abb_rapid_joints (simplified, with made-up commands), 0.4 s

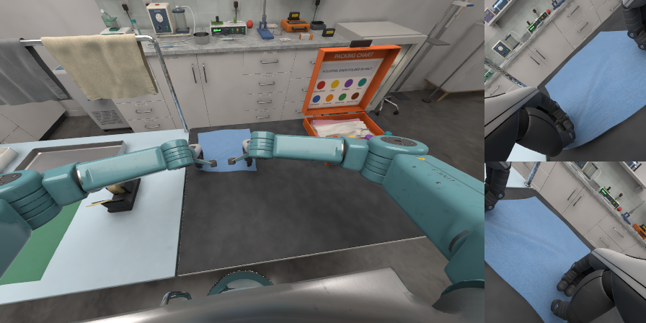R joints 72 28 -87 98 30 -74 78, 546 -89 14, 0 0 -100, 100 0 0, 16, tips 15 33 123, 21 63 124, 4 65 124. L joints 74 30 -89 98 30 -71 79, 550 100 14, 1 -1 -100, -100 1 -1, 0, tips 17 -47 121, 21 -60 124, 4 -63 124. Torso joints 274. Base. Head -8 52. Camera 154 -10 522, 61 -9 -79, -14 -99 0
T_ROB_R: MoveAbsJ [72.4,27.7,-86.8,97.6,29.6,-73.6,77.9], v10, fine, tool0;
T_ROB_R: g_MoveTo 15.9;
T_ROB_R: Set_thumb [15.4,33.2,122.8];
T_ROB_R: Set_index [20.9,62.7,124.0];
T_ROB_R: Set_middle [3.8,65.4,124.1];
T_ROB_L: MoveAbsJ [73.9,29.8,-89.1,98.3,29.6,-71.0,78.7], v10, fine, tool0;
T_ROB_L: g_MoveTo 0.0;
T_ROB_L: Set_thumb [16.8,-47.0,120.6];
T_ROB_L: Set_index [20.5,-60.3,123.6];
T_ROB_L: Set_middle [4.2,-62.8,123.7];
Set_torso [274.5];
Set_base [0.0,0.0,0.0];
Set_head [-7.9,52.0];

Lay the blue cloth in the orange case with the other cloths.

T_ROB_R: MoveAbsJ [72.3,27.6,-86.8,97.2,29.6,-73.4,77.8], v10, fine, tool0;
T_ROB_R: g_MoveTo 33.3;
T_ROB_R: Set_thumb [15.1,22.7,124.5];
T_ROB_R: Set_index [20.9,69.7,126.0];
T_ROB_R: Set_middle [4.9,71.5,126.7];
T_ROB_L: MoveAbsJ [73.8,29.7,-89.0,98.1,29.6,-70.8,78.6], v10, fine, tool0;
T_ROB_L: g_MoveTo 2.8;
T_ROB_L: Set_thumb [15.8,-44.0,121.6];
T_ROB_L: Set_index [20.5,-60.3,124.6];
T_ROB_L: Set_middle [4.2,-64.2,124.7];
Set_base [0.1,0.0,0.0];
